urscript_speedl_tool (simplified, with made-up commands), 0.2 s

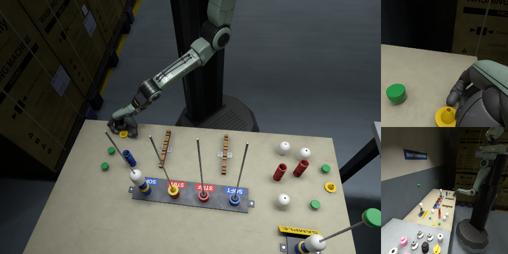R -372 889 567, -15 87 -48, -96 0 30, 26, tips 22 25 129, 22 87 130, 8 52 89, -13 49 80. Base. Camera 888, -7 83 56, 100 8 0

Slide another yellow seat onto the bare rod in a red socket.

speedl(in_tool([0.000, 0.000, 0.000, 0.00, 0.00, 0.00]), a=5)
rq_move(207)
set_thumb([-0.003, 0.020, 0.000])
set_index([0.003, -0.017, 0.000])
set_middle([0.000, 0.000, 0.000])
set_ring([0.000, 0.000, 0.000])
set_base([0.000, 0.000, 0.00])
